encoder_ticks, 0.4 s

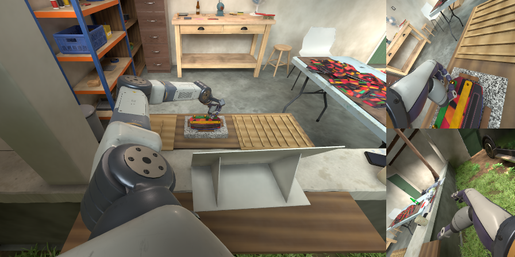R joints -8 33 24 139 -141 58 -92, 496 -313 282, 69 66 -30, 69 -72 -1, 96, tips 15 -12 123, 21 106 124, 4 106 125, -13 107 122, -28 104 102. L joints 54 79 -74 65 85 -32 10, 534 677 53, 2 1 -100, -93 -36 -2, 1, tips 18 -35 106, 19 -57 108, 6 -45 63, -10 -43 56, -22 -42 51. Torso joints 637. Base. Head 62 41. Camera 89 74 618, 35 67 -66, 89 -46 0
1953,2424,2322,3627,440,2704,997,96,15,-12,123,21,106,124,4,106,125,-13,107,122,-28,104,102,2666,2946,1205,2789,3020,1686,2165,1,18,-35,106,19,-57,108,6,-45,63,-10,-43,56,-22,-42,51,637,0,0,2048,2759,2519

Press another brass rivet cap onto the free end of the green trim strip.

1957,2424,2317,3627,436,2706,999,96,15,-12,123,21,106,124,4,106,125,-13,107,122,-28,104,102,2655,2932,1204,2770,3031,1699,2153,0,21,-55,93,23,-38,93,6,-44,63,-10,-43,56,-21,-41,51,636,0,0,2048,2759,2519
